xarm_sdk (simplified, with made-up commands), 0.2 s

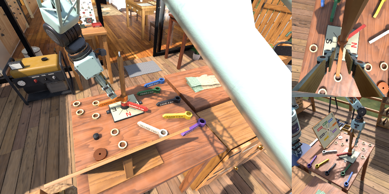R 923 71 140, 1 -35 -94, -100 -1 0, 34. Base. Camera 350 144 617, 66 -32 -68, -41 -91 3
arm.set_servo_cartesian([923.1, 71.5, 140.4, -180.0, -20.4, -89.3])
arm.set_gripper_position(164)
base.move(0.0, 0.0, 0.0)

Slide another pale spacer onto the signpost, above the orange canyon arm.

arm.set_servo_cartesian([951.6, 78.5, 150.7, -180.0, -23.0, -83.0])
arm.set_gripper_position(241)
base.move(0.0, 0.1, 0.0)
